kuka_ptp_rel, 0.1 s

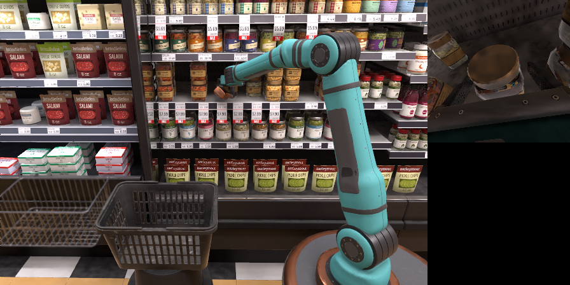R joints 58 18 94 -83 27 -83, 473 -848 934, 4 -92 -39, -100 -3 -4, 110. Camera 523 729 1328, 2 -90 -43, -100 -2 -1

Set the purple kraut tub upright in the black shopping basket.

PTP_REL {A1 0.20, A2 0.14, A3 -0.27, A4 2.46, A5 -0.38, A6 -3.11}
